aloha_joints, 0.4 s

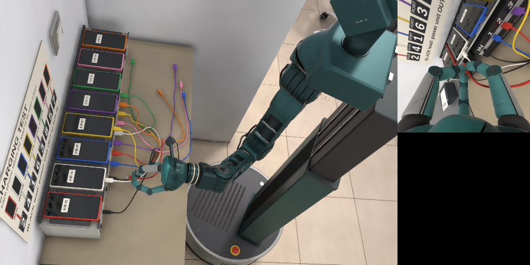R joints -72 1 121 -80 -48 -119, 386 363 174, 82 36 -44, -41 -16 -90, 4, tips 0 -3 147, 12 7 152, -12 7 152. Torso joints 663. Base. Camera 205 733 1228, 7 -49 -87, -89 -41 17
[-1.252, 0.013, 2.105, -1.394, -0.836, -2.072, 0.03, 0.000, -0.003, 0.147, 0.012, 0.007, 0.152, -0.012, 0.007, 0.152, 0.663, 0.000, 0.000, 0.000]

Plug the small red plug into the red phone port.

[-1.252, 0.013, 2.107, -1.390, -0.834, -2.074, 0.00, 0.000, -0.003, 0.146, -0.002, -0.002, 0.143, 0.002, -0.002, 0.144, 0.663, 0.000, 0.000, 0.000]
